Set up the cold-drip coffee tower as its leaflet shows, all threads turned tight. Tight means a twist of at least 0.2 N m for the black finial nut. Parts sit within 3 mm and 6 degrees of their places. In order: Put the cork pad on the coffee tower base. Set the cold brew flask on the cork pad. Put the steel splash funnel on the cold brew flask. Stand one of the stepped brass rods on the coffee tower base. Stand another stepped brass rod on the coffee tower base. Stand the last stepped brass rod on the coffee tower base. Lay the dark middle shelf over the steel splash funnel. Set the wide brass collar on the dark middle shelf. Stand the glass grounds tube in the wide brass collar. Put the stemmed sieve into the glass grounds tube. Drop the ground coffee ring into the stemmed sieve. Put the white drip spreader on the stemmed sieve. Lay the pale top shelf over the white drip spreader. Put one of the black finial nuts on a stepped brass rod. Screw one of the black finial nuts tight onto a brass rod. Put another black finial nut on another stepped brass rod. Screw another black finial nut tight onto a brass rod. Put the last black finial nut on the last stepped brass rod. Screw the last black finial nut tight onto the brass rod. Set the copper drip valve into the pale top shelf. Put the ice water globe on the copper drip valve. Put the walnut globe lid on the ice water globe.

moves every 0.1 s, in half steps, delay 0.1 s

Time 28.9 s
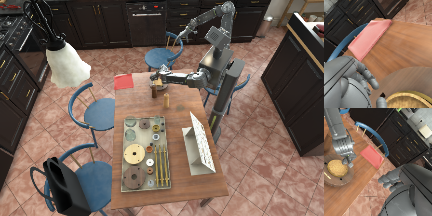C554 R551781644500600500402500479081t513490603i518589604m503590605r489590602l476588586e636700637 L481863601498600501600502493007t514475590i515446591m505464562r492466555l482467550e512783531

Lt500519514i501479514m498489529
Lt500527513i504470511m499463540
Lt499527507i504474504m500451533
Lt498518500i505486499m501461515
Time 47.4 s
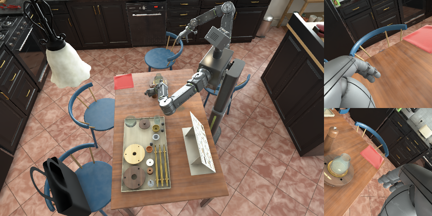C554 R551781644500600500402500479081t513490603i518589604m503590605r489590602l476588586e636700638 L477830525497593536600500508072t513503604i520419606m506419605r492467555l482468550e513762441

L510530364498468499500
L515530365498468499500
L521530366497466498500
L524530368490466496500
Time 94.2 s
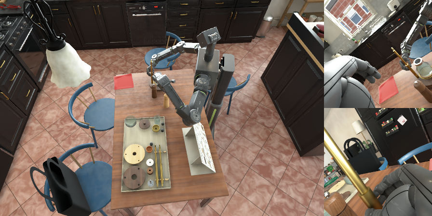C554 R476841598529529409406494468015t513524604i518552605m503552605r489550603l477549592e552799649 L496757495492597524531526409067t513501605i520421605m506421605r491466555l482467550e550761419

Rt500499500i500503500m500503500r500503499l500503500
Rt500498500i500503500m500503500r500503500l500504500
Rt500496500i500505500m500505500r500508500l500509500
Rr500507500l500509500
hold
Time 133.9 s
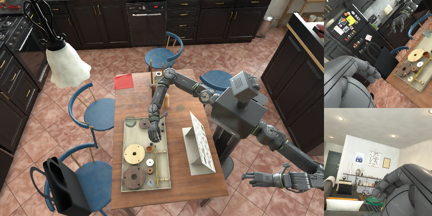C554 R497773388535557426462436433025t512520604i517558605m503558606r489559603l476560592e517751503 L610742318475597506594526478067t513501605i520421605m506421605r491466555l482467550e703746324

hold
hold
hold
hold
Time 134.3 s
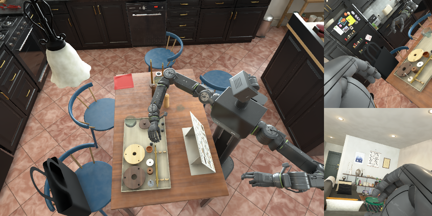C554 R497773387535557426462436433025t512520604i517558605m503558606r489559603l476560592e517751503 L610742318475597506594526478067t513501605i520421605m506421605r491466555l482467550e702746324

R502502502
R506512498502494506500
R510524494502486512500
R516538490504476520500
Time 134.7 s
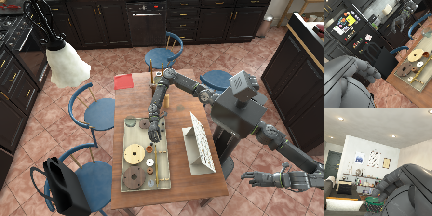C554 R497774387535558426463436433025t512520604i517558605m503558606r489559603l476560592e517752503 L610742318475597506594526478067t513501605i520421605m506421605r491466555l482467550e702746324

R518550488506472526500
R522558486508468528500
R522562486508466530500
R520562484508464530500
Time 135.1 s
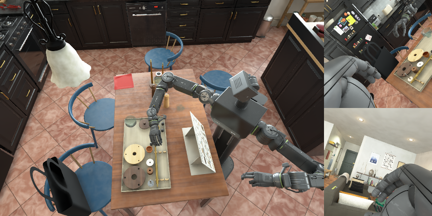C554 R500782385537565434483435426025t512520604i517558605m503558606r489559603l476560592e514758498 L610742318475597506594526478067t513501605i520421605m506421605r491466555l482467550e702746324

R518562484508466532500
R518562486508466532500
R516560488506466532500
R514560488508466530500
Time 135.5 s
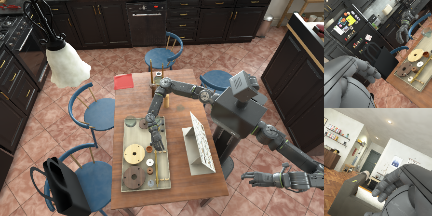C554 R503793383537575445511438422025t512520604i517558605m503558606r489559603l476560592e511765491 L610742318475597506594526478067t513501605i520421605m506421605r491466555l482467550e702746324

R512560488508466530500
R510560488508466530500
R508560488508466532500
R506562490508466532500
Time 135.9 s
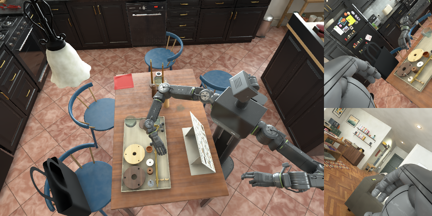C554 R505805381533583456537446425025t512520604i517558605m503558606r489559603l476560592e508770483 L610742318475597506594526478067t513501605i520421605m506421605r491466555l482467550e703746324

R506560492508466530500
R504560492506466530500
R502560492506466530500
R500562492508466532500
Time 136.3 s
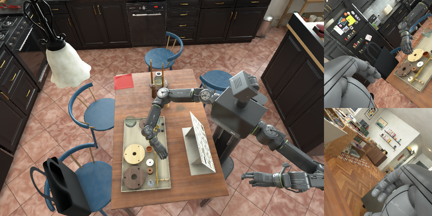C554 R505816379526591466561458433025t512520604i517558605m503558606r489559603l476560592e507774474 L610742318475597506594526478067t513501605i520421605m506421605r491466555l482467550e703746324

R498562494508466532500
R496562494508466532500
R494562496508464532500
R492560496508464532500
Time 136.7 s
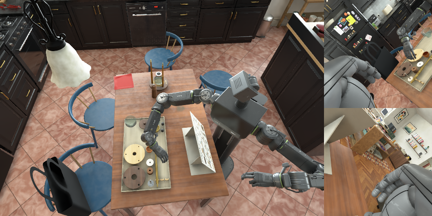C554 R504827378514596475580474446025t512520604i517558605m503558606r489559603l476560592e506777466 L610742318475597506594526478067t513501605i520421605m506421605r491466555l482467550e703746324

R490562496508466530500
R488560496506466530500
R486562498506466532500
R484562500506466532500
